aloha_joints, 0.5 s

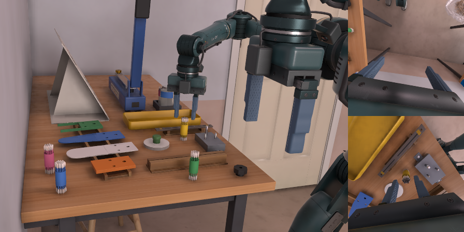R joints 103 60 -110 104 -85 80 160, 450 -305 85, -1 0 -100, -88 47 1, 42. L joints 122 42 -110 78 -68 97 -147, 519 279 266, 0 0 -100, 0 100 0, 110. Torso joints 384. Base. Camera 794 708 438, -28 -91 -32, -96 27 6
[2.123, 0.740, -1.920, 1.359, -1.188, 1.693, -2.569, 1.00, 1.805, 1.048, -1.923, 1.807, -1.486, 1.404, 2.791, 0.38, 0.384, 0.000, 0.000, 0.000]

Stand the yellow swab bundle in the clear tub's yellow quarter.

[2.124, 0.740, -1.920, 1.360, -1.188, 1.693, -2.569, 1.00, 1.793, 1.046, -1.927, 1.806, -1.495, 1.391, 2.793, 0.18, 0.384, 0.000, 0.000, 0.000]
